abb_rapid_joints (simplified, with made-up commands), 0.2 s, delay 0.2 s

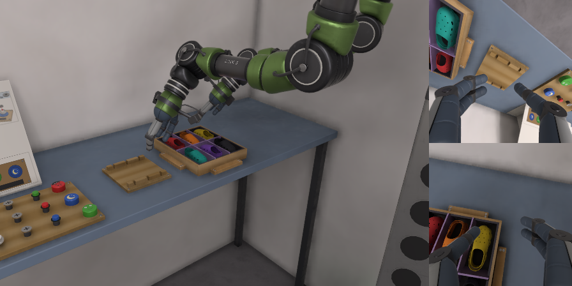R joints -6 3 71 42 -44 63, 589 -144 86, 57 -15 -81, -9 -99 11, 69, tips 0 -44 146, 12 42 147, -12 43 147. L joints -13 3 84 -41 -83 -58, 540 198 132, 37 -2 -93, -12 99 -7, 45, tips 0 32 146, 12 -30 146, -12 -30 146. Torso joints 836. Base. Camera -73 990 594, 44 -79 -42, -87 -50 4
T_ROB_R: MoveAbsJ [-6.1,2.9,71.1,42.3,-44.0,62.9], v10, fine, tool0;
T_ROB_R: g_MoveTo 69.1;
T_ROB_R: Set_thumb [0.0,-43.8,145.5];
T_ROB_R: Set_index [11.5,42.0,147.0];
T_ROB_R: Set_middle [-11.5,42.7,146.8];
T_ROB_L: MoveAbsJ [-13.1,2.5,83.7,-41.2,-83.4,-57.7], v10, fine, tool0;
T_ROB_L: g_MoveTo 45.4;
T_ROB_L: Set_thumb [0.0,32.2,146.0];
T_ROB_L: Set_index [11.5,-30.2,146.4];
T_ROB_L: Set_middle [-11.5,-30.5,146.2];
Set_torso [836.0];
Set_base [0.0,0.0,0.0];

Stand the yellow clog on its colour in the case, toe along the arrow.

T_ROB_R: MoveAbsJ [10.7,4.7,73.1,54.8,-58.8,45.8], v400, fine, tool0;
T_ROB_R: g_MoveTo 70.0;
T_ROB_R: Set_thumb [0.0,-44.4,145.5];
T_ROB_R: Set_index [11.5,42.9,147.0];
T_ROB_R: Set_middle [-11.5,43.6,146.9];
T_ROB_L: g_MoveTo 45.9;
T_ROB_L: Set_thumb [0.0,32.3,145.9];
T_ROB_L: Set_index [11.5,-30.8,146.3];
T_ROB_L: Set_middle [-11.5,-30.2,146.2];
Set_base [0.1,0.1,0.0];
